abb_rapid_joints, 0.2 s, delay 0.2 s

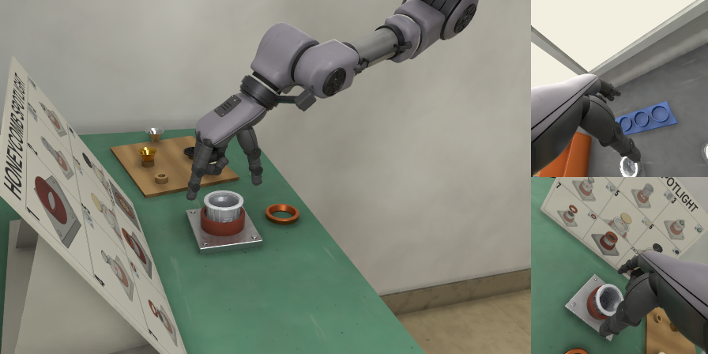R joints -32 24 114 5 -46 24, 311 -380 87, 0 -1 -100, 99 -13 0, 68, tips 15 -9 123, 26 103 125, 5 45 85, -11 40 66, -27 38 59. L joints 24 24 90 24 -76 0, 593 425 256, 0 0 -100, -100 0 0, 96, tips 15 12 123, 26 -105 124, 5 -106 125, -16 -106 122, -40 -102 103. Torso joints 588. Base. Camera 656 225 437, -52 -74 -43, -83 55 6
T_ROB_R: MoveAbsJ [-32.4,23.5,114.2,5.3,-45.6,24.0], vmax, fine, tool0;
T_ROB_R: g_MoveTo 68.1;
T_ROB_R: Set_thumb [14.6,-9.3,123.4];
T_ROB_R: Set_index [25.6,102.7,125.1];
T_ROB_R: Set_middle [5.0,45.0,84.8];
T_ROB_R: Set_ring [-11.3,40.3,65.6];
T_ROB_R: Set_little [-27.1,37.7,59.1];
T_ROB_L: MoveAbsJ [23.6,24.1,89.5,24.2,-76.2,-0.2], vmax, fine, tool0;
T_ROB_L: g_MoveTo 96.0;
T_ROB_L: Set_thumb [15.0,12.0,123.1];
T_ROB_L: Set_index [25.9,-105.4,124.4];
T_ROB_L: Set_middle [5.0,-106.2,125.3];
T_ROB_L: Set_ring [-16.1,-106.3,121.7];
T_ROB_L: Set_little [-39.7,-102.0,103.2];
Set_torso [587.9];
Set_base [0.0,0.0,0.0];

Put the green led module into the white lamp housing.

T_ROB_R: MoveAbsJ [-32.7,23.8,114.4,5.3,-45.6,24.4], vmax, fine, tool0;
T_ROB_R: g_MoveTo 63.5;
T_ROB_R: Set_thumb [14.5,-3.6,124.7];
T_ROB_R: Set_index [24.8,97.5,126.2];
T_ROB_R: Set_middle [5.0,43.4,73.9];
T_ROB_R: Set_ring [-11.5,40.2,65.5];
T_ROB_R: Set_little [-26.9,37.5,58.6];
Set_base [0.0,0.2,0.0];
